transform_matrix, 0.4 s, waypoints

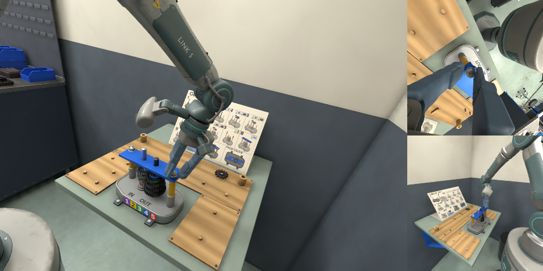R 315 -316 160, -12 31 -94, -33 88 33, 24. Base. Camera -104 -390 503, 89 0 -45, 8 -98 16
matrix: -0.937 -0.329 -0.118 0.315 -0.350 0.885 0.308 -0.316 0.003 0.330 -0.944 0.160; gripper: 0.024
base: 0.000 0.000 0.000

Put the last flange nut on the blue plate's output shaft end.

matrix: -0.937 -0.335 -0.100 0.312 -0.349 0.901 0.256 -0.315 0.005 0.275 -0.962 0.160; gripper: 0.027
